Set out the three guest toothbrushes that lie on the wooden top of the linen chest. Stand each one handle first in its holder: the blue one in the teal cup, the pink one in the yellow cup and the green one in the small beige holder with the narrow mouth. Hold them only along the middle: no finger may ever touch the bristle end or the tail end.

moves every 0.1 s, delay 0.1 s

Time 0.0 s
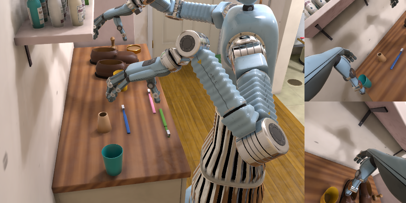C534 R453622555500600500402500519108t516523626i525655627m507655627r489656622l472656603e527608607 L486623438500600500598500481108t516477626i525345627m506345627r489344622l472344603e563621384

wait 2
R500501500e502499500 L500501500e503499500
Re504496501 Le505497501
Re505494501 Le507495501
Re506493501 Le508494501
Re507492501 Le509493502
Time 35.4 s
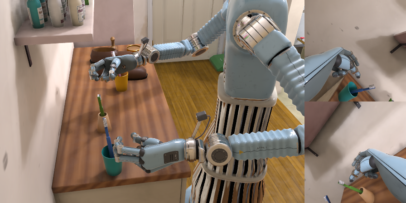C534 R454639499497513401400501503044t516559627i525619627m507620627r491563572l479561563e552645588 L482639408439511578579499562028t516433626i526389627m507389628r491437571l479440562e612622400

hold
hold
hold
hold
hold
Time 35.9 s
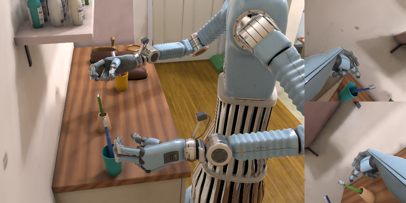C534 R454639499497513401400501503044t516559627i525619627m507620627r491563572l479561563e552645588 L482639408439511578579499562028t516433626i526389627m507389628r491437571l479440562e612622400

done
